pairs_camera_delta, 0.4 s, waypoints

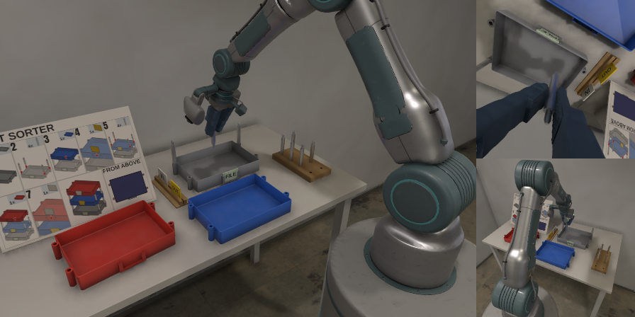R -84 -86 1144, -27 67 69, -71 35 -61, 13. Camera 1465, 0 -87 -49

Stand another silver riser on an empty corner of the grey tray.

position x=-68 y=+61 z=-4 rotation rx=+0.3 ry=-2.2 rz=-0.8 grip=-13
